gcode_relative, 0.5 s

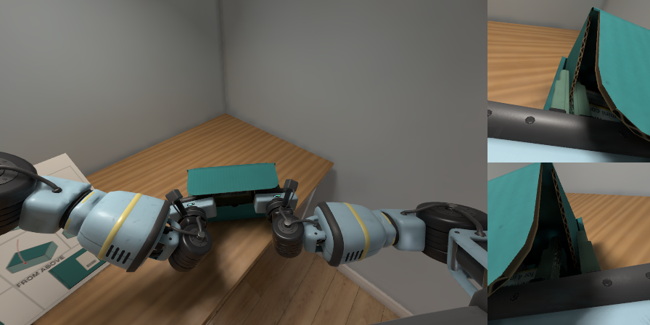R 564 -139 911, 99 -2 -17, -4 -100 -6, 23. L 564 87 916, 98 5 -18, 6 -99 8, 2. Base. Head -8 42. Camera 191 -11 1330, 74 -10 -67, -14 -99 0

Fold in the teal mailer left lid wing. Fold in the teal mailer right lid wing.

T1 G91 G1 X-27.7 Y0.6 Z5.1 A0.0 B0.0 C0.0 S22.4
T2 G91 G1 X-0.6 Y0.4 Z-0.2 A0.0 B-0.1 C-0.1 S0.4
